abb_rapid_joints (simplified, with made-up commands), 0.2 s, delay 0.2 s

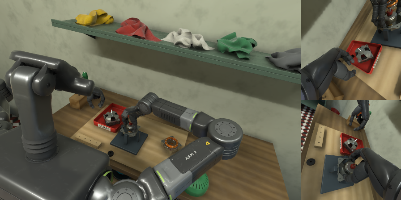R joints 115 39 -103 114 91 -48 18, 452 -34 116, 0 -2 -100, 49 87 -2, 56, tips 15 11 125, 24 82 125, 6 82 126, -10 41 63, -21 39 57. L joints 91 60 -72 114 79 -67 20, 502 199 124, 0 0 -100, -82 57 0, 22, tips 15 -28 124, 24 -65 125, 6 -65 125, -10 -40 66, -22 -39 60. Torso joints 200. Base. Camera -126 -300 711, 79 24 -56, 36 -93 11
T_ROB_R: MoveAbsJ [115.2,38.6,-103.1,114.2,90.5,-47.8,17.7], v10, fine, tool0;
T_ROB_R: g_MoveTo 56.2;
T_ROB_R: Set_thumb [15.2,11.1,124.8];
T_ROB_R: Set_index [23.9,82.0,125.4];
T_ROB_R: Set_middle [6.4,82.5,125.7];
T_ROB_R: Set_ring [-10.1,41.1,62.7];
T_ROB_R: Set_little [-21.2,38.6,57.0];
T_ROB_L: MoveAbsJ [90.9,59.8,-72.4,113.6,79.4,-66.7,19.8], v10, fine, tool0;
T_ROB_L: g_MoveTo 22.4;
T_ROB_L: Set_thumb [14.8,-28.0,124.2];
T_ROB_L: Set_index [24.1,-65.4,125.3];
T_ROB_L: Set_middle [6.2,-65.3,125.4];
T_ROB_L: Set_ring [-10.2,-39.9,66.1];
T_ROB_L: Set_little [-21.6,-38.8,59.7];
Set_torso [200.0];
Set_base [0.0,0.0,0.0];

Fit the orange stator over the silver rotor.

T_ROB_R: MoveAbsJ [117.5,39.3,-100.2,113.1,95.5,-51.2,15.0], v150, fine, tool0;
T_ROB_R: g_MoveTo 74.4;
T_ROB_R: Set_thumb [15.2,0.1,124.8];
T_ROB_R: Set_index [23.9,93.0,125.4];
T_ROB_R: Set_middle [6.4,93.5,125.7];
T_ROB_R: Set_ring [-10.1,41.1,64.7];
T_ROB_R: Set_little [-20.6,38.8,58.5];
T_ROB_L: g_MoveTo 22.8;
T_ROB_L: Set_thumb [15.2,-27.5,123.9];
T_ROB_L: Set_index [24.3,-65.1,125.1];
T_ROB_L: Set_middle [6.3,-65.9,125.3];
T_ROB_L: Set_ring [-10.2,-40.0,66.1];
T_ROB_L: Set_little [-21.2,-39.3,59.3];
